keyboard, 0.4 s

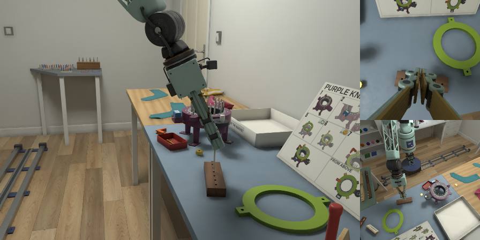R 109 296 820, 43 90 -2, -3 0 -100, 2. Camera 1177, 1 28 96, 100 -2 0

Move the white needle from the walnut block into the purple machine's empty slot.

> r5 x2
